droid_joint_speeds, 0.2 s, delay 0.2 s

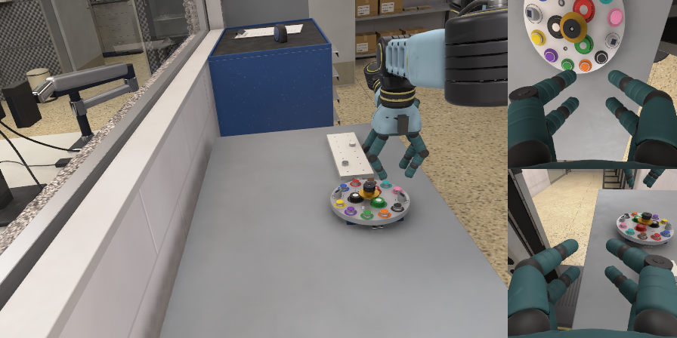R joints -56 51 28 116 130 -86 -19, 215 -250 110, -9 96 -27, 100 9 0, 30, tips 19 -23 131, 19 23 131, -19 23 131, -19 -23 131. L joints 96 31 -103 126 -92 78 -85, 326 52 133, 0 0 -100, -100 -1 0, 34, tips 18 25 131, 19 -25 131, -19 -24 131, -19 25 131. Torso joints 657. Base. Camera 540 767 531, 7 -88 -46, -99 -2 -11

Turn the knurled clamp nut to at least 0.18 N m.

[0.00, 0.00, 0.00, 0.00, 0.00, 0.00, 0.00, 0.74, 0.000, 0.000, 0.000, 0.000, 0.000, 0.000, 0.000, 0.000, 0.000, 0.000, 0.000, 0.000, 0.00, 0.07, -0.01, 0.08, -0.01, 0.01, 0.00, 0.69, 0.000, 0.000, 0.000, 0.000, 0.000, 0.000, 0.000, 0.000, 0.000, 0.000, 0.000, 0.000, 0.000, 0.000, 0.000, 0.00]
